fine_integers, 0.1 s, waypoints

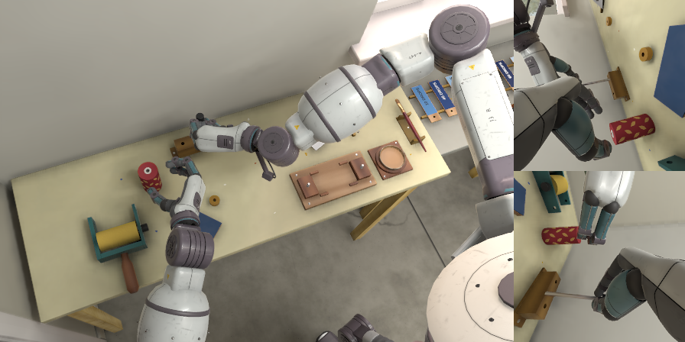R 792 -27 172, 80 -23 -56, 41 89 21, 0, tips 22 45 152, 25 68 154, 9 56 79. L 736 139 140, 86 18 -47, -21 98 -1, 58, tips 21 -19 153, 30 -97 154, 5 -98 154. Base. Camera 312 326 1237, 24 -32 -91, -66 -74 8
79178,-2682,17215,5800,20882,-97,0,2151,4467,15241,2504,6794,15420,888,5561,7881,73641,13875,13957,-2281,20478,1212,5836,2093,-1881,15295,2957,-9747,15449,540,-9767,15430,0,0,0

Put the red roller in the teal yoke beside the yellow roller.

79238,-2722,17159,5806,20882,-106,32,2183,5028,15070,2587,6238,15233,890,5479,7943,72830,13438,11246,-1811,19991,1144,5793,2106,-1878,15298,2953,-9756,15446,547,-9659,15408,27,50,7
